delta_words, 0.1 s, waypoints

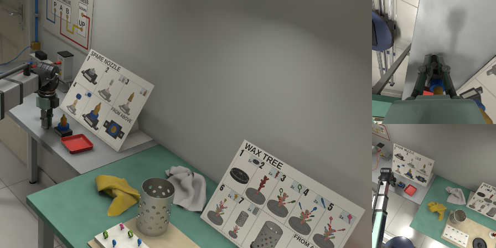R -421 900 1481, 0 100 0, 34 0 94, 14. Camera 922, 8 47 88, 98 -17 0

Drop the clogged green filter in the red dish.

R right 0 tipaway 0 close 7
